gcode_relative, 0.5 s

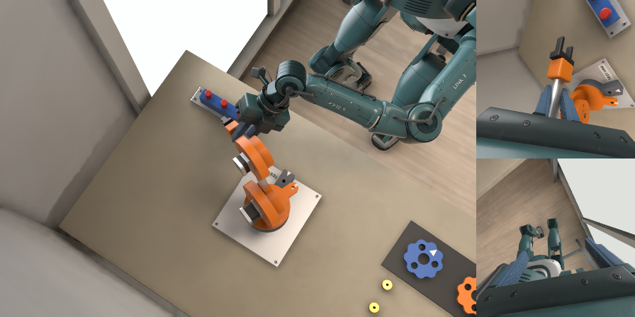R 219 -189 286, 0 0 -100, 0 -100 0, 110. L 658 40 221, 64 -5 -77, -60 58 -54, 18. Base. Camera 888 403 1548, -14 -24 -96, -77 64 -5

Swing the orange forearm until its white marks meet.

T2 G91 G1 X22.6 Y3.6 Z36.5 A-19.1 B1.1 C9.3 S1.0
